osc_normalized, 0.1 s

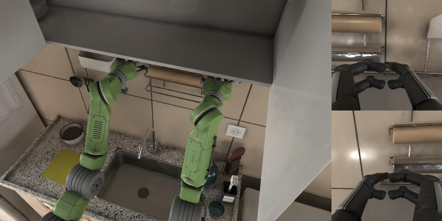R 842 -192 1652, 99 -5 -9, 5 100 0, 0, tips 0 0 147, 18 11 109, -18 11 109, -18 -11 109. L 842 145 1652, 100 0 -9, 1 100 0, 0, tips 0 0 147, 18 -11 108, -18 -11 108, -18 11 108. Camera 136 -211 2155, 66 22 -72, 32 -95 0

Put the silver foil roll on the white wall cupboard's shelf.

[0.055, 0.000, -0.005, 0.000, 0.000, 0.000, 1.00, 0.000, 0.000, 0.000, 0.000, 0.000, 0.000, 0.000, 0.000, 0.000, 0.000, 0.000, 0.000, 0.054, -0.002, -0.003, 0.000, 0.000, 0.000, 1.00, 0.000, 0.000, 0.000, 0.000, 0.000, 0.000, 0.000, 0.000, 0.000, 0.000, 0.000, 0.000]
